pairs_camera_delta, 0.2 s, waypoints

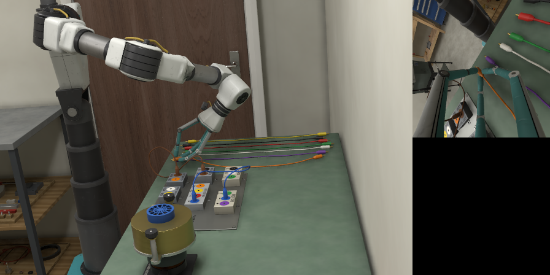R -84 65 1859, -61 73 31, 79 60 12, 11, tips 0 -16 200, 9 3 198, -10 3 198. Base. Camera 664, -11 -94 -31

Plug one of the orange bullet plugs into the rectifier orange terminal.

position x=-1 y=-9 z=-4 rotation rx=+0.0 ry=-0.1 rz=+0.1 grip=-11 thumb thumb_x=+0 thumb_y=+1 thumb_z=+0 index index_x=-11 index_y=-1 index_z=-3 middle middle_x=+11 middle_y=-2 middle_z=-3 | base forward=+0 left=+0 turn_left=+0.0
